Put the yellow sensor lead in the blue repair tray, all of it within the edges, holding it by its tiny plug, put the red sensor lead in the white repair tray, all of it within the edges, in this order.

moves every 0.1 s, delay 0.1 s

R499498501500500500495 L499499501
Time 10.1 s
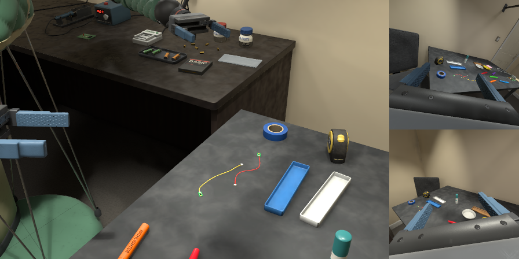C532 R451574372600507503505476403110e289621411 L510595523556507417418489444110e422598681

R503502505500500501500
R510506511500499502487
R518512520499498503500
R525517527499498504491
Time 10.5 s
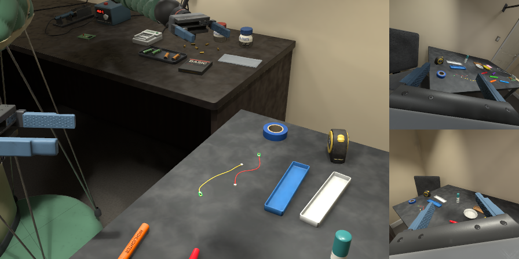C532 R456577377599510504507476403097e291622410 L510595524556507417418489444110e422598681

R530520532499498506500
R532522534499497507490
R533522535499496508500
R533523536499496509491
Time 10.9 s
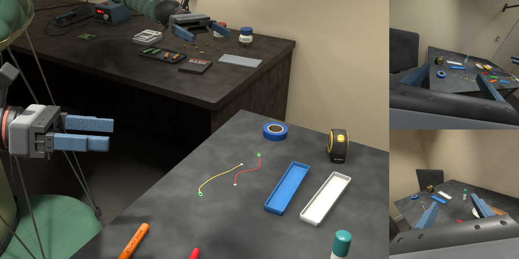C532 R469587390598519508513476404078e303629409 L510595523556507417418489444110e422598681

R532523535499496510500
R532524536499496511491e541512491
R532524536498495512500e545513494
R531523535498495512491e552521510 L499498500
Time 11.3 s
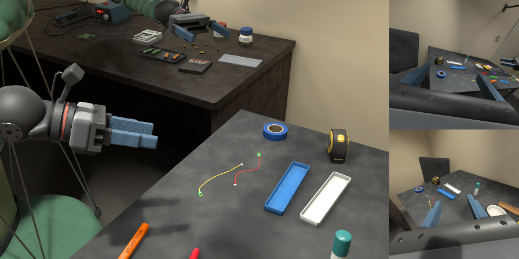C532 R483597404593533513522477405060e319634407 L510595524556507417418489444110e422598681

R533524536498495512500e556521510
R533524536498494513490e559521516
R531524535498494514500e559517515
R530523535498494515491e556509506
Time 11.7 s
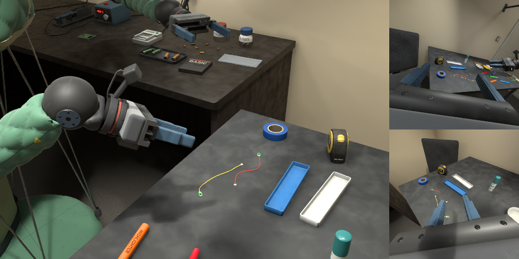C532 R498608418585550519533479408041e342643414 L510595523556507417418489444110e422598681

R530524534498494516500e559509510
R530524534498493516491e562509517
R530524535498493517500e560504511
R529522534498493517494
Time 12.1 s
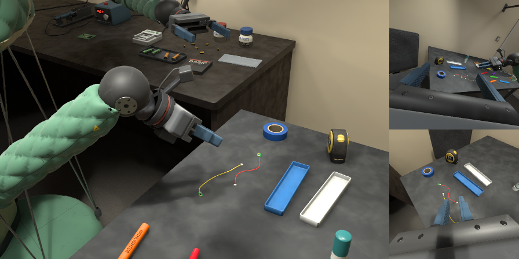C532 R511618433569568525545486412023e365646418 L510595524556507417418489444110e422598681

R527524532498493517500
R525528530498492517500
R521532525498493515500
R516535520498495513500
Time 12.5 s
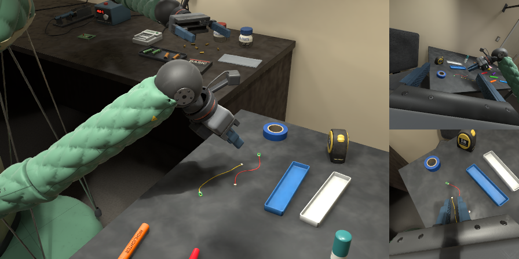C532 R522630445548583529556496417017e384643418 L510595524556507417418489444110e422598681

R509533514499497509500e518498504
R505525508499498505500
R501515502
R500506500
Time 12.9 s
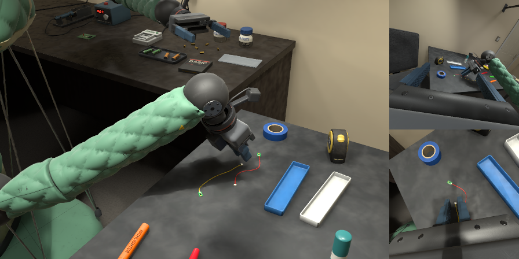C532 R525642449540587529559500419017e388643419 L510595524556507417418489444110e422598681

hold
L499499500
R499498500
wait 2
R498497500
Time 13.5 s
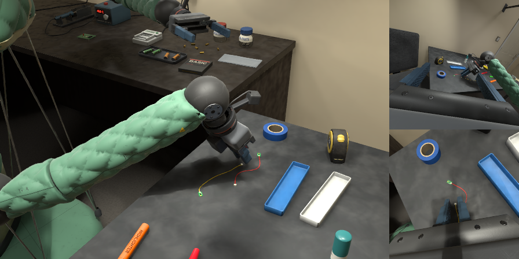C532 R525642449540587529559500419017e388643419 L510595524556507417418489444110e422598681

hold
hold
hold
R499500500
R499502500500501500500
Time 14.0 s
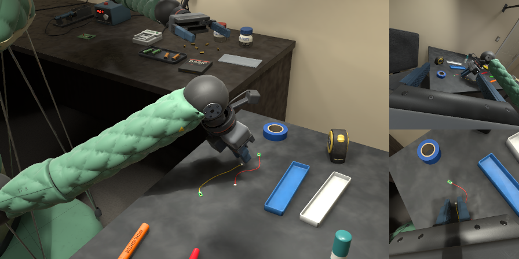C532 R525642449540587529559500419017e388643419 L510595524556507417418489444110e422598681

R499504500500503500500
R500504500500503500500
R500504500500502500500
R500502500
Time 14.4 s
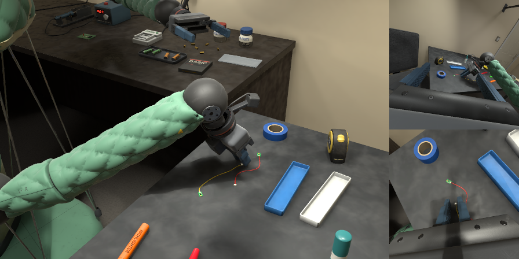C532 R525644449541587528556500417017e387644420 L510595524556507417418489444110e422598681

R499502500
R499501500
R499501500
R499501500
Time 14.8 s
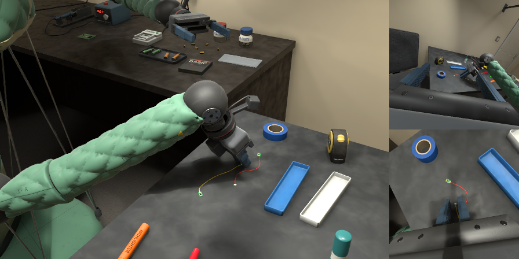C532 R525645449541587527556500417017e386644421 L510595524556507417418489444110e422598681

R499501500
R499499500
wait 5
R499498499
R499498499500501500483
hold
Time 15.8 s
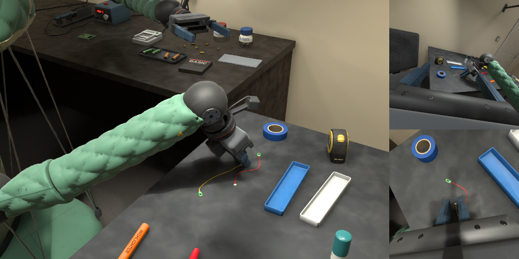C532 R525645449541587527556500417017e386644421 L510595524556507417418489444110e422598681

hold
hold
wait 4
R499497500
R499494500500499499500
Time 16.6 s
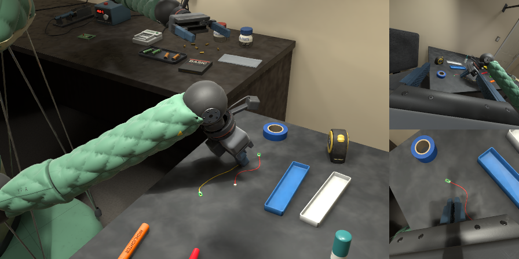C532 R525645449541587527555500417005e386644421 L510595524556507417418489444110e422598681

R498490499
R497485497501498500500
R495478495501497500500
R493471493500496500500
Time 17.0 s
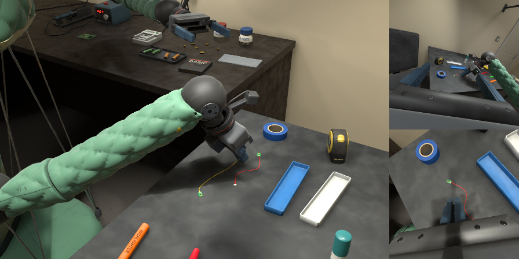C532 R524639448541587529558500418005e387643419 L510595524556507417418489444110e422598681

R490465491500495500500
R489460488500493500500e514488480
R490458484500492500500e516485476
R492458480500491501500
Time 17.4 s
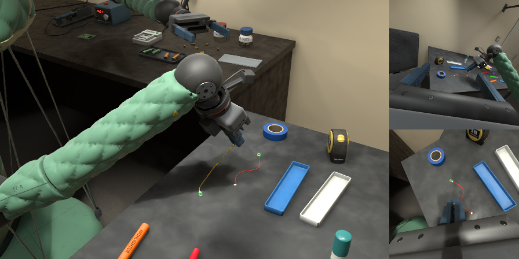C532 R520624443538587532565499424005e391639411 L510595524556507417418489444110e422598681

R497461478500490501500
R503463476500490500500
R513469475500490500500
R520476475500490500500e530477481
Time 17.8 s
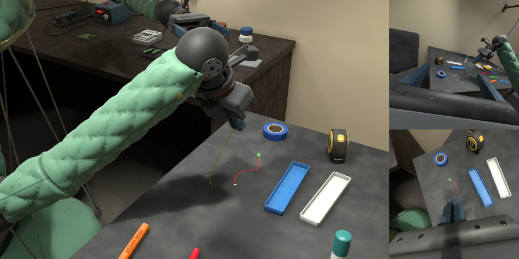C532 R522610433533587537575500434005e399632403 L510595524556507417418489444110e422598681

R527484477500490500500e528469470
R529489479500491500500e526468470
R530493480500493500500e527474481
R527497485501494499500
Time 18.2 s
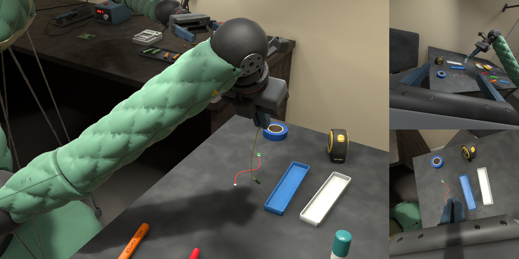C532 R535605423527587541583501445005e410620392 L510595523556507417418489444110e422598681

R522498489500496499500
R516498493500497499500
R509499496
R505499498500499500500
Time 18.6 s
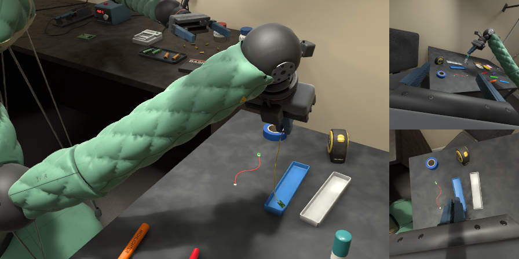C532 R541605420526587543586500448005e415617391 L510595523556507417418489444110e422598681

hold
R500498500
hold
hold
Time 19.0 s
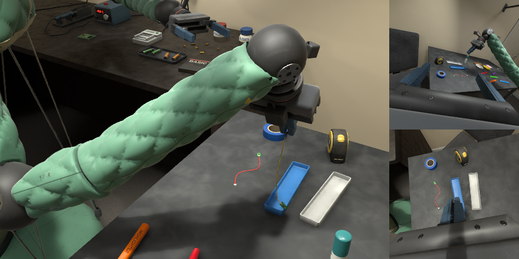C532 R542605419525587543586500449005e416616391 L510595524556507417418489444110e422598681

hold
hold
R499498502
hold
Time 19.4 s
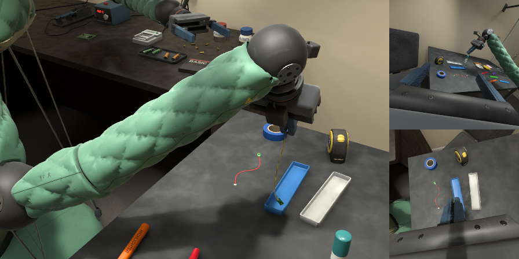C532 R542605420525587543586500449005e416616391 L510595523556507417418489444110e422598681

hold
hold
hold
hold
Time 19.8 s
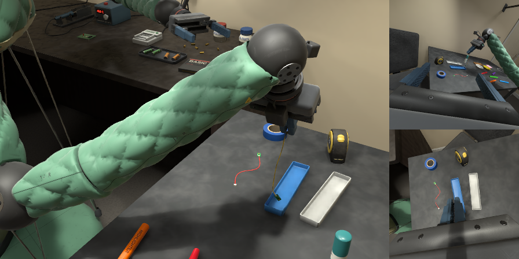C532 R542605420525587543586500449005e416616392 L510595523556507417418489444110e422598681

hold
hold
hold
R498503500
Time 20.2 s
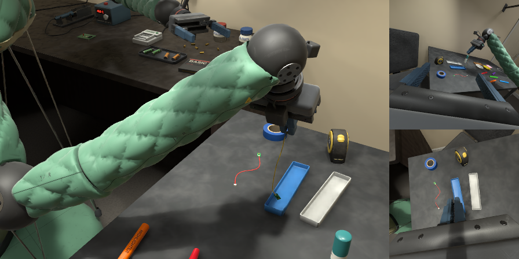C532 R542605420525587543586500449005e416616391 L510595523556507417418489444110e422598681

R497508500
R497511500
R499511501
R502511505
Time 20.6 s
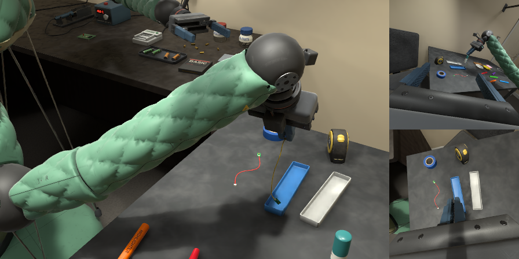C532 R541610420525587543586500449005e414618392 L510595523556507417418489444110e422598681

R506510511501500499500
R511509519502500498500
R514509523503500498500
R516514527504500497500
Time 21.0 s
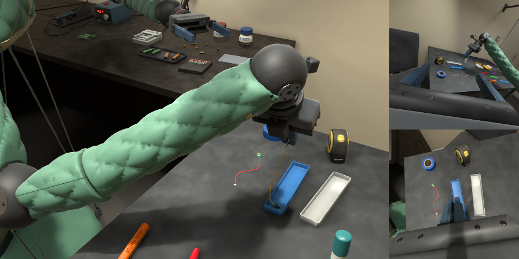C532 R546615426527585545586500449005e416620397 L510595523556507417418489444110e422598681

R515518527504500497500
R514522525504500497500
R513525522504500497500
R511528519504500498500
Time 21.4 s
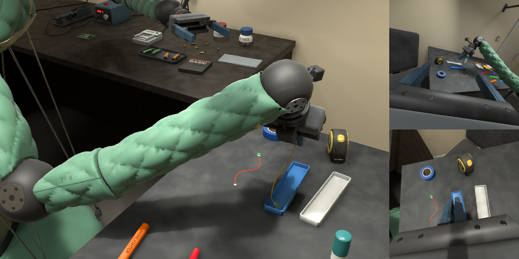C532 R552624436530581550586500449005e418625405 L510595524556507417418489444110e422598681

R510530516503500498500
R507529512503500498500
R504527509503500497500
R501521504
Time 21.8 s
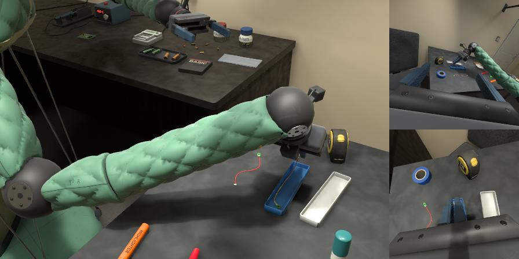C532 R556637441532578554586500449005e417629411 L510595524556507417418489444110e422598681

R500516502502500499500
R499511499502501499500
R498510499
R499505499
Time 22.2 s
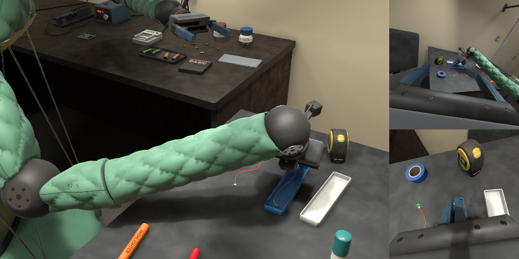C532 R556644442533576556586500449005e414631413 L510595524556507417418489444110e422598681

hold
hold
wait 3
R499498499
hold
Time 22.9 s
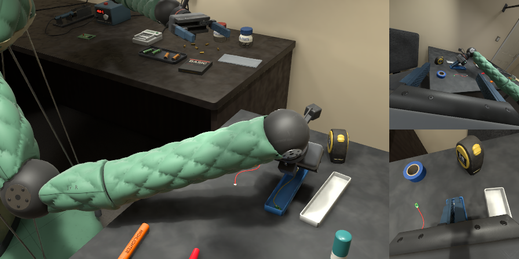C532 R556644441533576556586500449005e415631413 L510595524556507417418489444110e422598681

hold
R499499500
hold
R499499500500500500510
R499498500500500500505
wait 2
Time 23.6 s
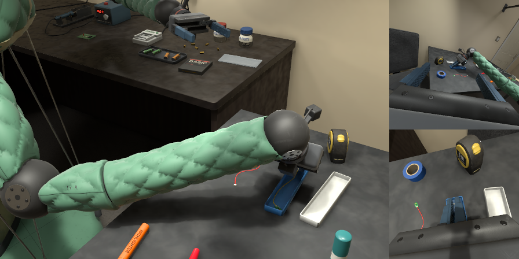C532 R556644441533576556586500449014e414631413 L510595524556507417418489444110e422598681

hold
hold
hold
hold
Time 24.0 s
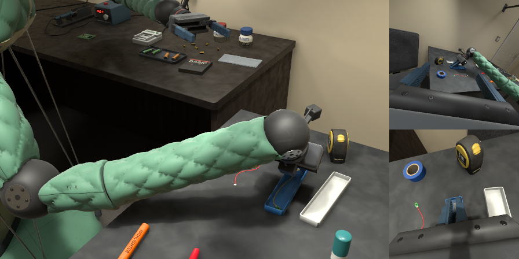C532 R556644441533576556586500449010e414631413 L510595524556507417418489444110e422598681

R499488500
R498477500500499500504
R492467498499499500500
R483462495498498501508
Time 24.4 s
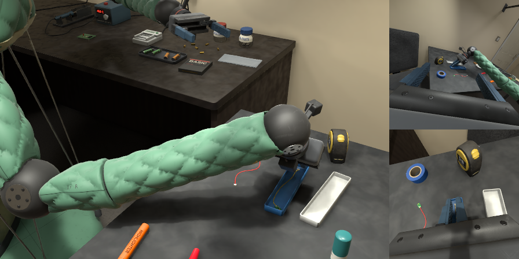C532 R555636441533577555586500449011e415629411 L510595524556507417418489444110e422598681

R471465492496496502500e494492479
R461473490495494503500
R454487487494494503500
R450498486493493503500
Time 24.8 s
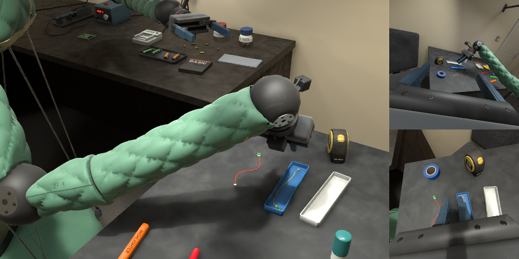C532 R543626438528580553589499454018e408627402 L510595524556507417418489444110e422598681

R451510487493493504500
R455519488494494504500
R464528490496496503500
R474532494498497502500
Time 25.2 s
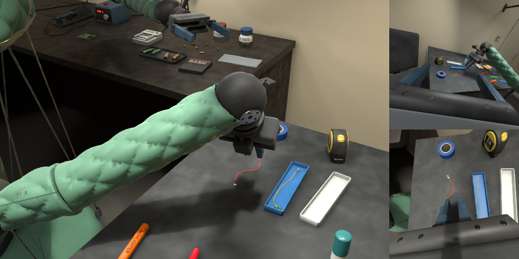C532 R523633432519586546592500462018e394628394 L510595524556507417418489444110e422598681

R486528497
R493520499
R497509499
R498502500
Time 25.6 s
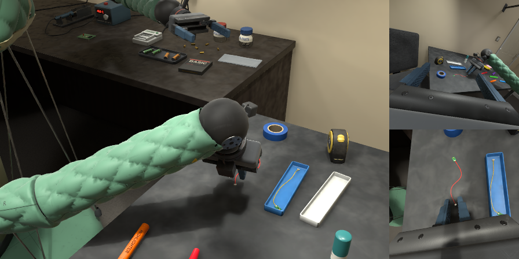C532 R519642431518587546593500463018e388630394 L510595523556507417418489444110e422598681

hold
hold
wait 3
R500499502
hold
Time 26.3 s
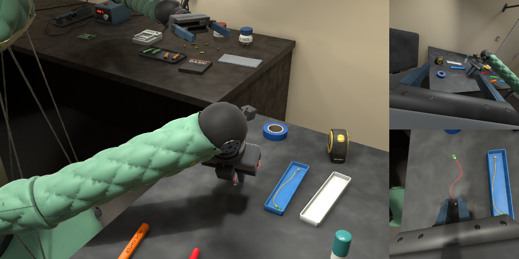C532 R519642431518587546593500463018e388630394 L510595523556507417418489444110e422598681

hold
hold
R499499500
R499501501
R500503501
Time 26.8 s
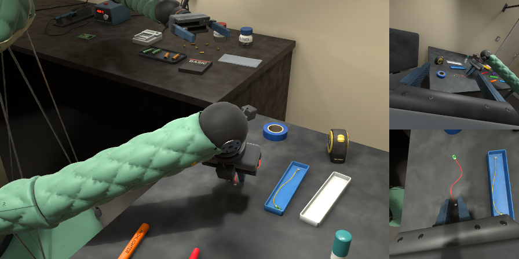C532 R519642431518587546593500463018e388630394 L510595524556507417418489444110e422598681

R500504501
R500504501
R499503501
R499502501
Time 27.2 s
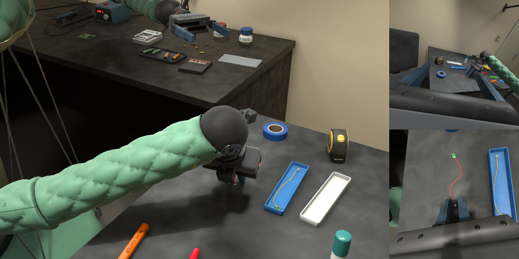C532 R519645432518587546593500463018e388630395 L510595524556507417418489444110e422598681

hold
R499501501
R499501500
R499498500
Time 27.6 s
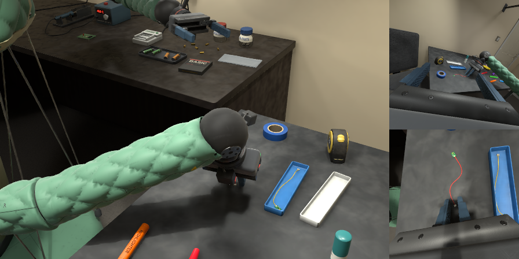C532 R519645432518587546593500463018e388631395 L510595524556507417418489444110e422598681

hold
hold
R499499501
hold
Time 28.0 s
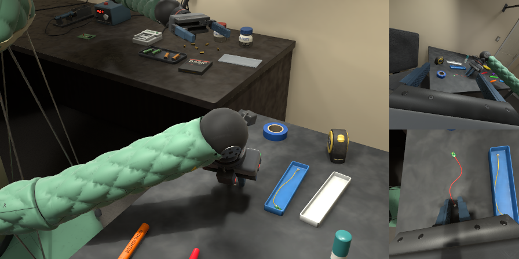C532 R519645432518587546593500463018e388631395 L510595523556507417418489444110e422598681

hold
R499498501
R499498500500500500482
hold
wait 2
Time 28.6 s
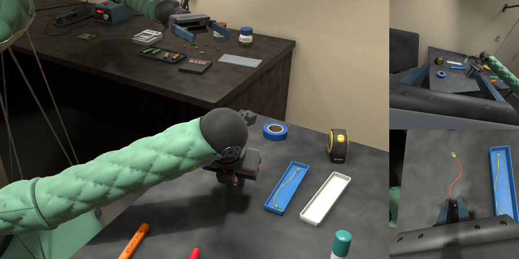C532 R519645432518587546593500463005e388631395 L510595524556507417418489444110e422598681

R500498501
hold
hold
hold
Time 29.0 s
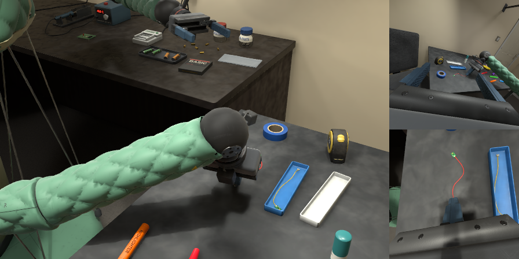C532 R519645432518587546593500463000e388630395 L510595524556507417418489444110e422598681

hold
hold
R498499500
hold
hold
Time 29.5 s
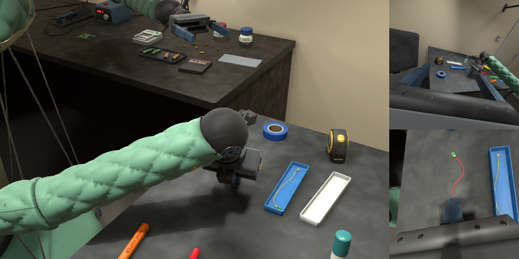C532 R519645432518587546593500463000e388631395 L510595524556507417418489444110e422598681

R499498500
hold
hold
hold
R499498501499500500518
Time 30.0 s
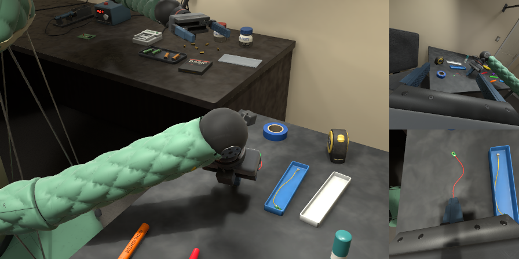C532 R519645431518587546593500463000e388630395 L510595524556507417418489444110e422598681

hold
hold
hold
hold
